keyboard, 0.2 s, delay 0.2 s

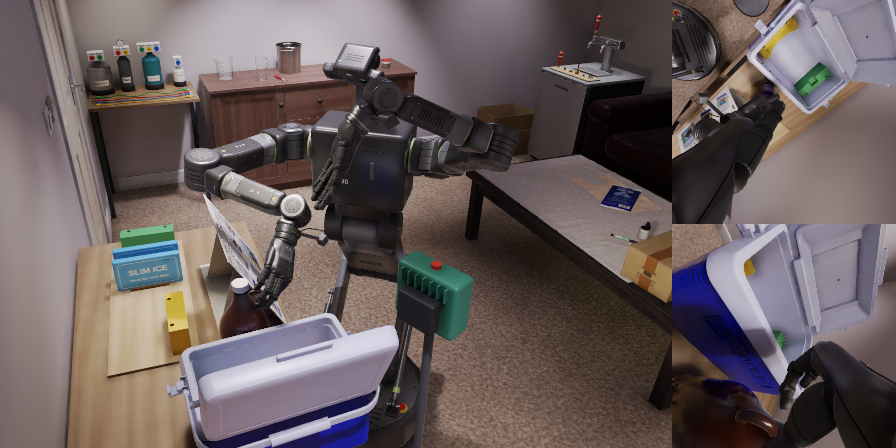R -173 818 1102, -59 79 -17, 28 0 -96, 70, tips 16 -23 119, 19 31 95, 4 93 125, -12 81 116, -23 62 102. L -66 465 1067, -94 14 -31, -13 -99 -4, 29, tips 56 -104 75, 26 -143 97, 4 -154 102, -17 -142 101, -40 -123 85. Base. Camera 1817, 0 49 87, 100 0 0

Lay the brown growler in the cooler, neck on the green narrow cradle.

R> a9 f11 s2 ring 0 3 1 little 0 2 1 L> a1 x1 ring 0 4 4
